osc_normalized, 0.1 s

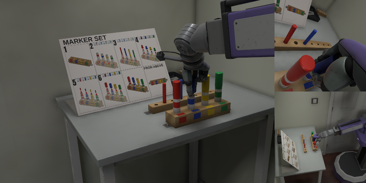R 659 -10 105, 6 -6 -100, 73 -68 9, 19, tips 16 37 120, 27 71 124, 7 70 125, -8 28 66, -17 31 57. Base. Camera -83 504 425, 87 -38 -33, -41 -91 -5

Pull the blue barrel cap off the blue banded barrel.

[0.015, -0.014, -0.006, 0.024, 0.030, -0.001, 0.62, 0.002, -0.006, 0.002, -0.006, 0.011, 0.000, -0.001, 0.006, -0.002, 0.000, 0.000, 0.000, 0.000, 0.000, 0.000, 0.000, 0.000, 0.000]
